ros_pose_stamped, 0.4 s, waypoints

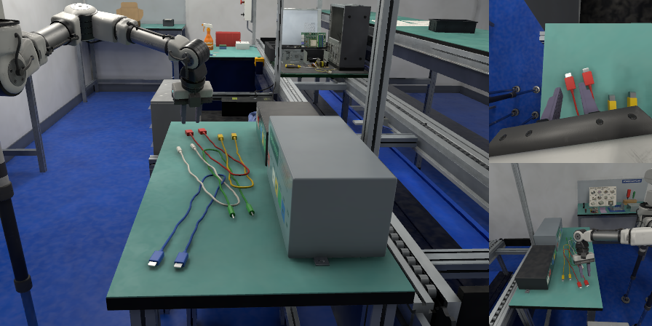R 651 287 56, -10 39 -92, 97 26 0, 32. Base. Camera 733 -1011 428, 6 93 -37, 100 -6 2
pose: {position: {x: 0.6509, y: 0.2871, z: 0.0562}, orientation: {x: -0.596, y: -0.776, z: -0.126, w: 0.162}}
gripper: {position: 0.0320}
base: {forward: 0.0000, left: 0.0000, turn_left: 0.000}

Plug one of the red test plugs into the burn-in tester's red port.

pose: {position: {x: 0.6466, y: 0.2963, z: 0.0156}, orientation: {x: -0.583, y: -0.786, z: -0.123, w: 0.164}}
base: {forward: 0.0002, left: 0.0000, turn_left: 0.000}
